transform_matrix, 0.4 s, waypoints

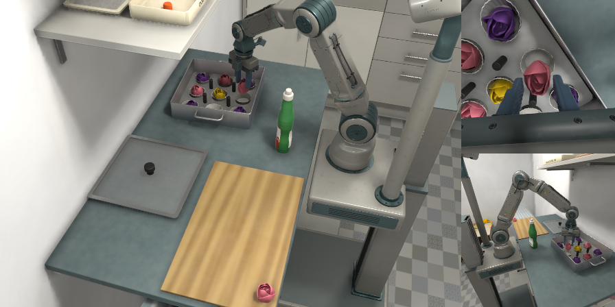R 493 -201 1078, 0 0 -100, -86 50 0, 41. Base. Camera 157 1192 2118, 19 -68 -70, -96 -26 0
matrix: -0.505 -0.863 0.002 0.493 -0.863 0.505 -0.002 -0.201 0.001 -0.003 -1.000 1.078; gripper: 0.041
base: 0.000 0.000 0.000

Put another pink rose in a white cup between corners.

matrix: -0.505 -0.863 0.003 0.493 -0.863 0.505 -0.002 -0.202 0.000 -0.003 -1.000 1.025; gripper: 0.040
